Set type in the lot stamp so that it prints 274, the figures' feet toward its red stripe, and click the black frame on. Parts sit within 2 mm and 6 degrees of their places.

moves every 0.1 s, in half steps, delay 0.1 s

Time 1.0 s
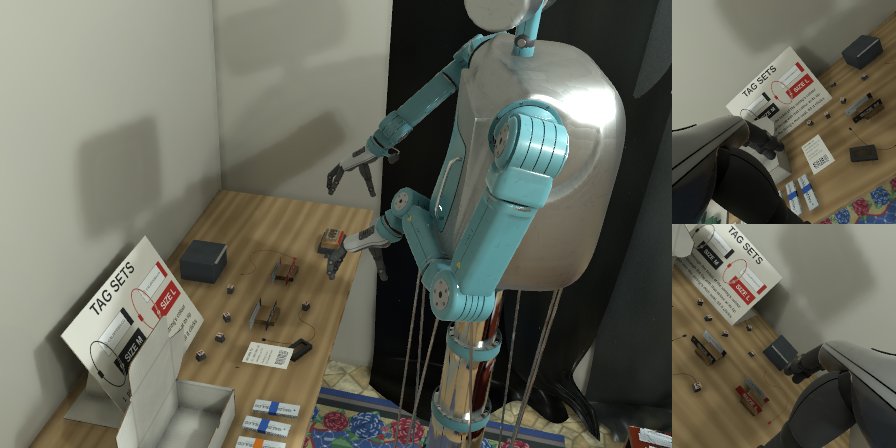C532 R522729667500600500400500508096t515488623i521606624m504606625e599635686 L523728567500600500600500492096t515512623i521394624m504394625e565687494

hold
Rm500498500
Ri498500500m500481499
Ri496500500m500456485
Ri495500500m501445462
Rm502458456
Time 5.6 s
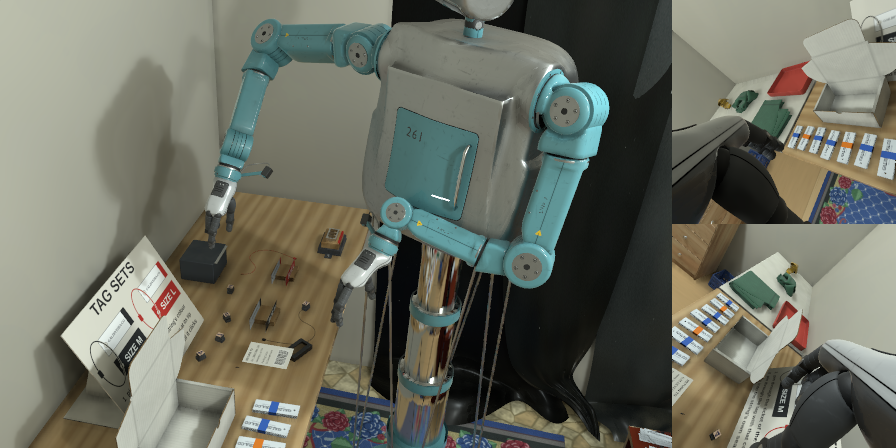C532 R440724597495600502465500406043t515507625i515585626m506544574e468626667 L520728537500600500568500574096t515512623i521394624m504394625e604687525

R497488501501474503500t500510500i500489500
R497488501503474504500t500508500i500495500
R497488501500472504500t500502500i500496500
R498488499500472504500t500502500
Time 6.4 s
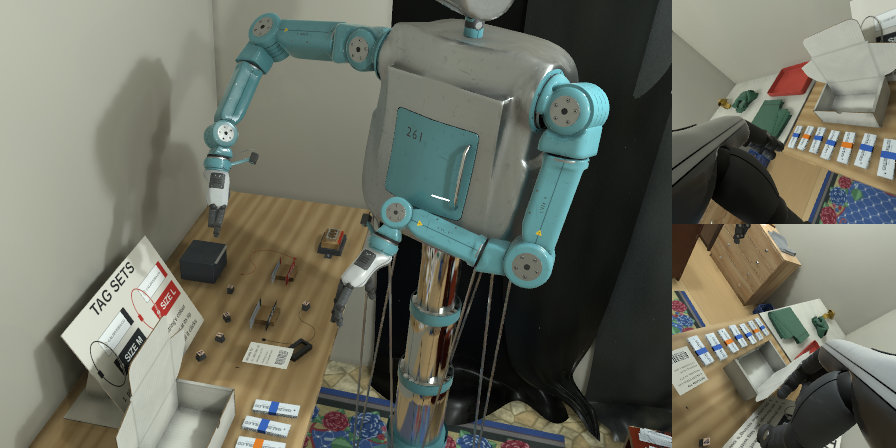C532 R438718597489599499507500400018t515523624i516568624m506543573e467622666 L520728537500600500568500574096t515512623i521394624m504394625e604687525

R492472498497436507500t500498501i500505501m500500501
R493474501497436507500
R492474503497440507500
R495480502497452505500
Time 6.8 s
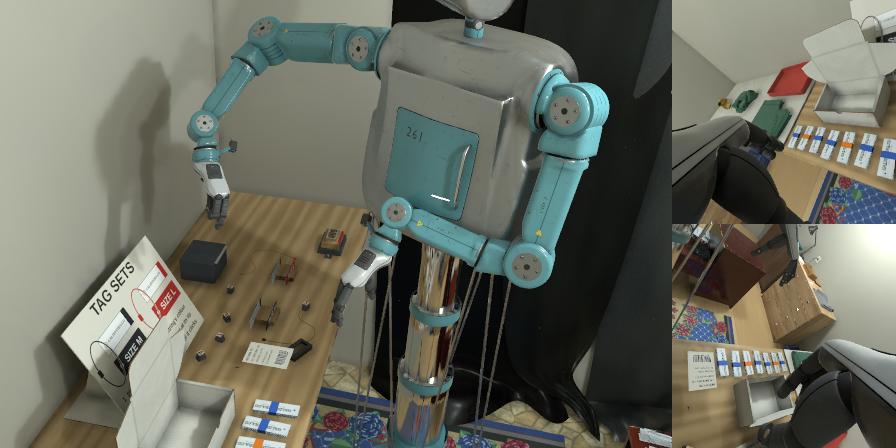C532 R436712597485599491551500414021t515522624i516572625m506543574e466624665 L520728537500600500568500574096t515512623i521394624m504394625e604687525

R496486500498466504500
R497492501499480502500
hold
hold
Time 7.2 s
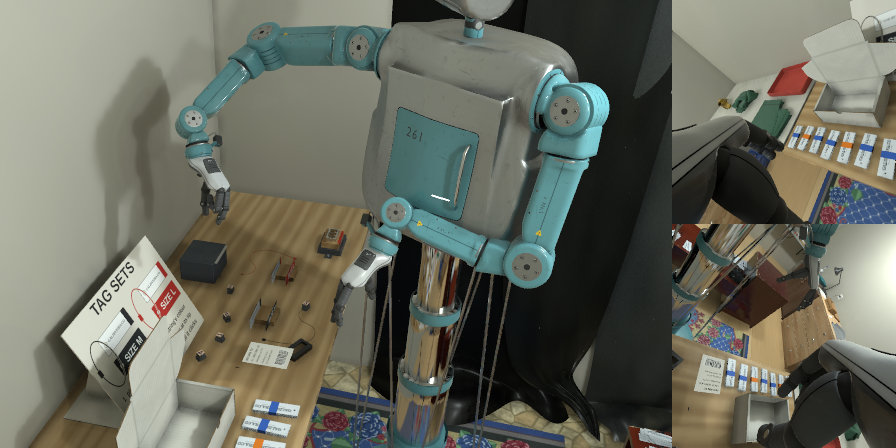C532 R436709597486598486568500427022t515522624i516572625m506543574e465627663 L520728537500600500568500574096t515512623i521394624m504394625e604687525

hold
R500502500 L500502500
R500508500e498502499 L500508500e500508500
R500516500e498512499 L500516500e500516500
R498522499e500524500 L500524500e500526500
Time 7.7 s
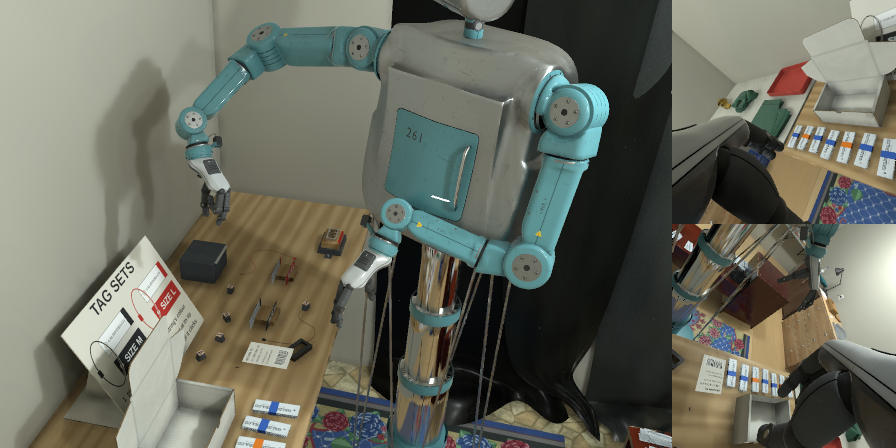C532 R436711597486598486568500427022t515522624i516572625m506543574e465627663 L520730537500600500568500574096t515512623i521394624m504394625e604687525

R500532500e502534501 L500530500e500532500
R500540500e502542501 L500538500e500538500
R500546500e502548501 L500546500e500542500
R500552500e502554501 L500554500e502544501
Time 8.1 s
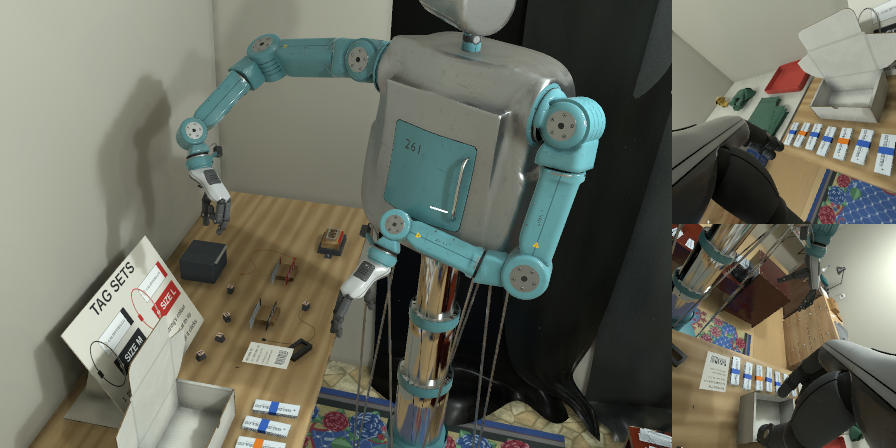C532 R436718597486598486568500427022t515521624i516572625m506543574e465634663 L520737537500600500568500574096t515512623i521394624m504394625e604694525

R500550500e502552501 L500550500e502544501
R500546500e502548501 L500546500e500544500
R500542500e502544501 L500542500e500544500
R500542500e500542500 L500542500e500544500
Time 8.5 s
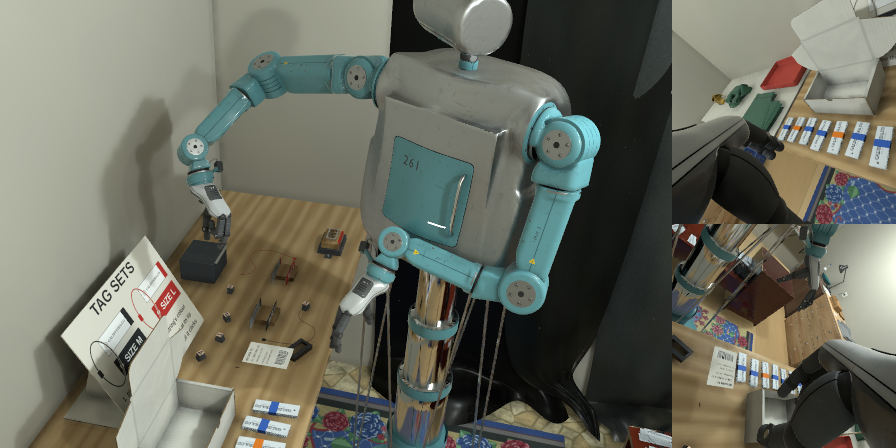C532 R436729597486598486568500427022t515522624i516572625m506543574e466645663 L520747537500600500568500574096t515512623i521394624m504394625e604703525

R500542500e500542500 L500542500e500544500
R500544500e502546501 L500544500e500544500
R500546500e502546501 L500546500e500544500
R500544500e500544500 L500542500e500544500
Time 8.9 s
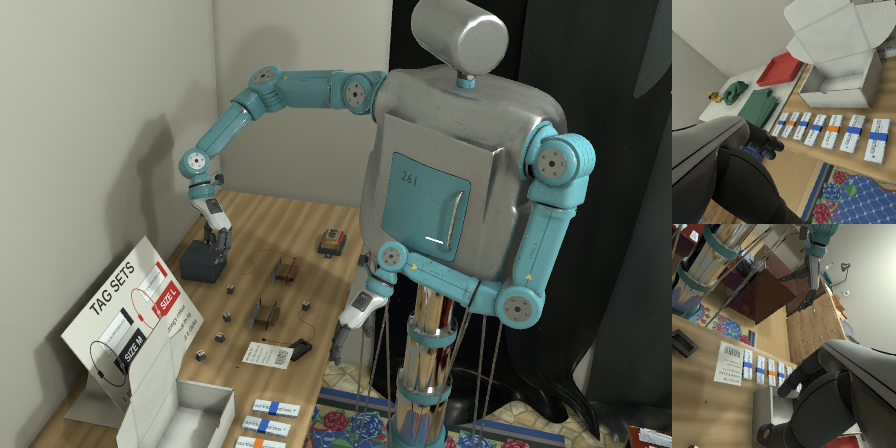C532 R436738597486598486568500427022t515522624i516572625m506543574e466655663 L520757537500600500568500574096t515512623i521394624m504394625e604712525

R500544500e500544500 L500544500e500544500
R500542500e500542500 L500542500e498544499
R500544500e500544500 L500544500e498544499
R500542500e500542500 L500542500e498544499
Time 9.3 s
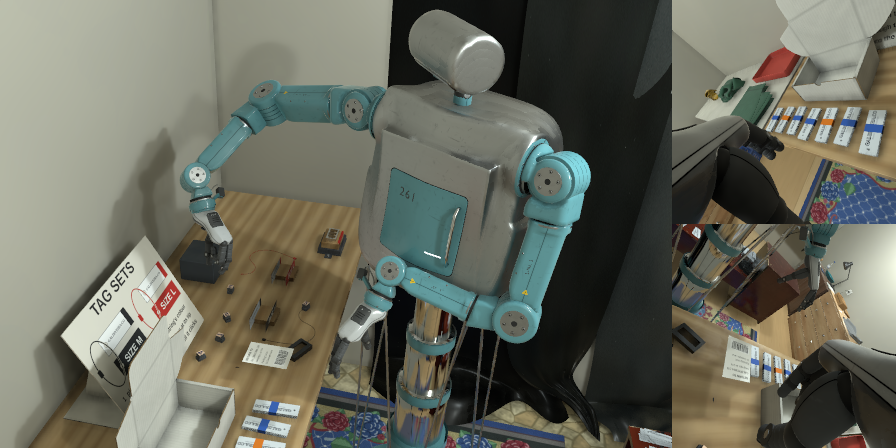C532 R436747597486598486568500427022t515522624i516572625m506543574e466664663 L520766537500600500568500574096t515512623i521394624m504394625e604722525

R500544500e500544500 L500544500e500544500
R500542500e500542500 L500542500e500544500
R500544500e500544500 L500544500e500544500
R500542500e498540499 L500542500e498544499
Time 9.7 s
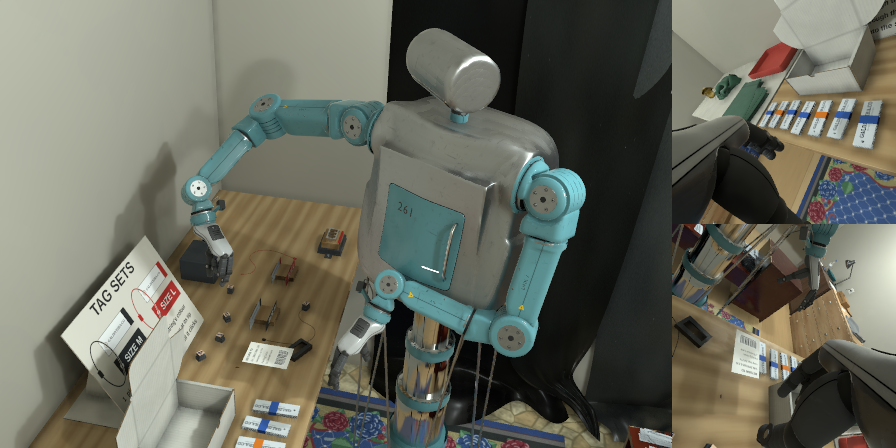C532 R436755597486598487568500427022t515522624i516572625m506543574e466673663 L520774537500600500568500574096t515512623i521394624m504394625e604731525

R500544500e498540499 L500542500e499544497
R500542500e498540499 L500542500e499544497
R500542500e500542500 L500544500e498544499
R500544500e498542499 L500546500e500544500
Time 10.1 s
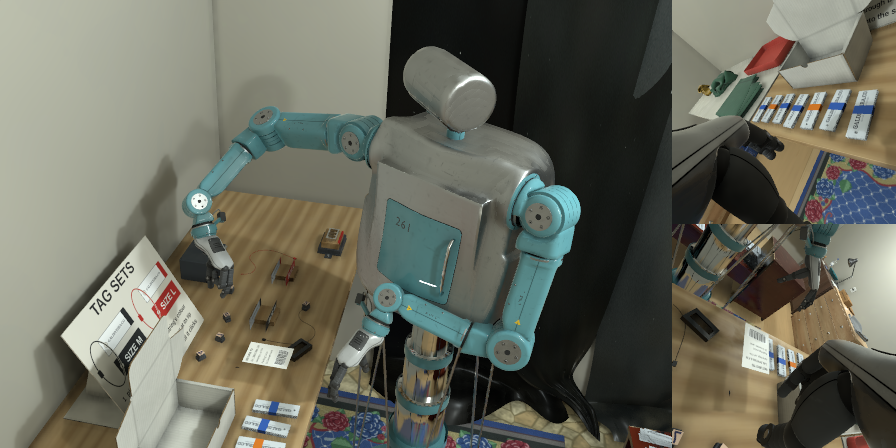C532 R436765597486598486568500427022t515522624i516572625m506543574e465682663 L520784537500600500568500574096t515512623i521394624m504394625e604740524

R500544500e498540499 L500544500e500544500
R500542500e498538499 L500542500e498544499
R500544500e498540499 L500542500e497544496
R500544500e496540498 L500542500e497544492
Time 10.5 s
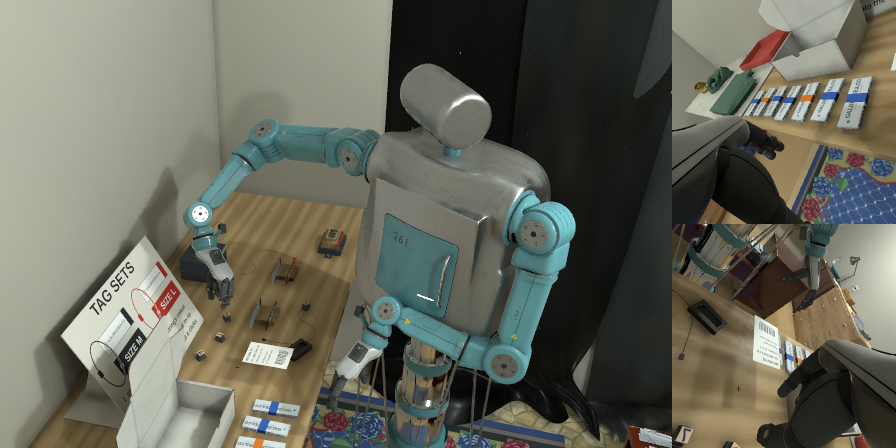C532 R436775597486598487568500427022t515522624i516572625m506543574e465690663 L520793537500600500568500574096t515512623i521394624m504394625e604750524

R500542500e496538498 L500544500e493542486
R500540500e496534498 L500542500e490540480
R500536500e496528500 L500536500e487538476
R500528500e494520499 L500526500e485536475
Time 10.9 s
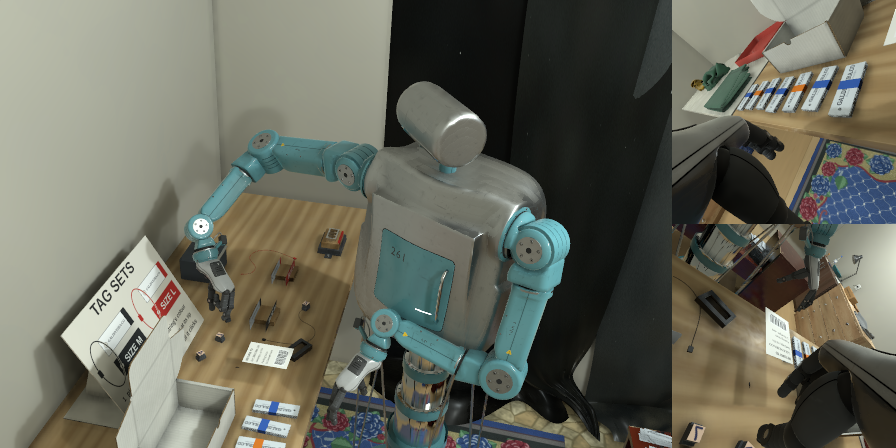C532 R435783597486598486568500427022t515522624i516572625m506543574e464698663 L520802537500600500568500574096t515512623i521394624m504394625e602759521

R500520500e496514500 L500518500e488524479
R500510500 L500510500e491510487
L500504500
hold
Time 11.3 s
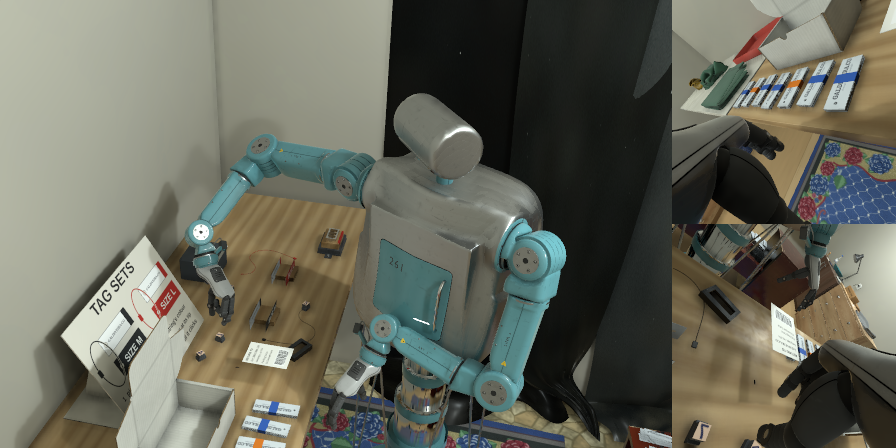C532 R435787597486598486568500427022t515522624i516572625m506543574e463701663 L520805537500600500568500574096t515512623i521394624m504394625e600764517

hold
hold
R493502492
R481506484
R464516469
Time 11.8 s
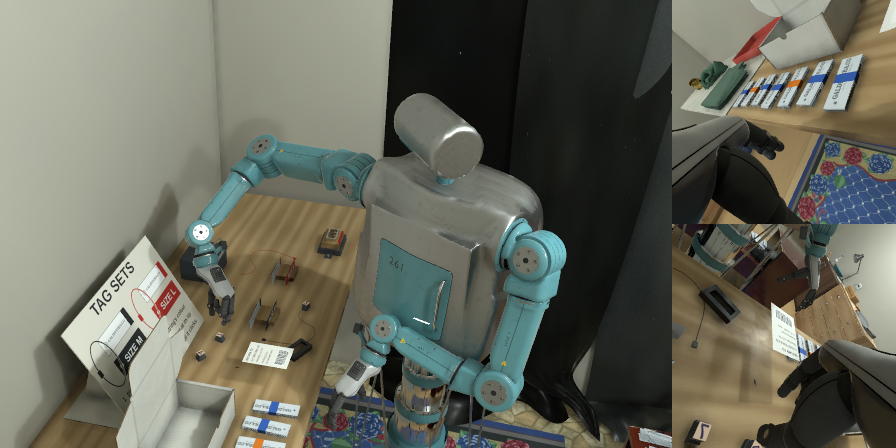C532 R435787597486598487568500427022t515521624i516572625m506543574e464703663 L520806537500600500568500574096t515512623i521394624m504394625e600764517

R451530459
R455550461
R468566469
R484560483
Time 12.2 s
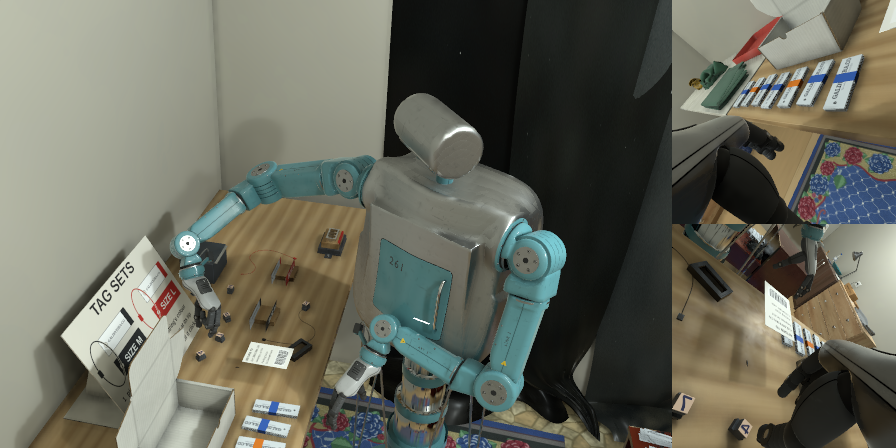C532 R426793589486598486568499427022t515522624i516573625m506543574e463720654 L520806537500600500568500574096t515512623i521394624m504394625e600764517

R494542495
R498520499
hold
R500500500
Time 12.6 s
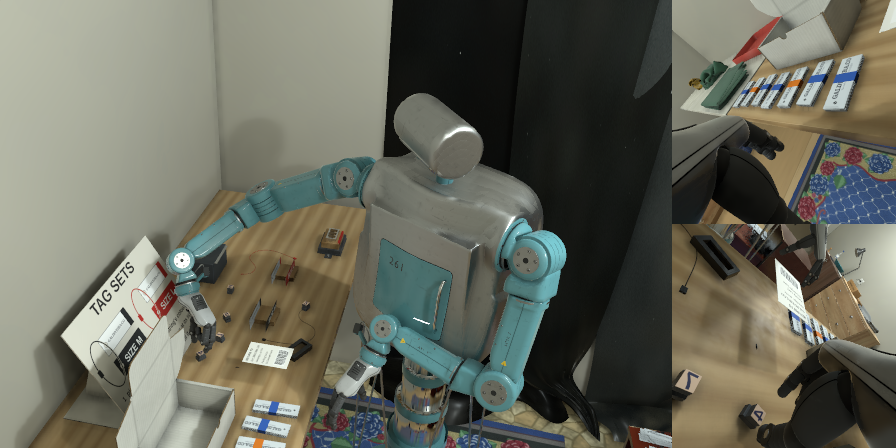C532 R424802587486598486568500427022t515522624i516573625m506543574e464728647 L520806537500600500568500574096t515512623i521394624m504394625e600764517

hold
hold
Re507512499
Re515524496
Re519532493
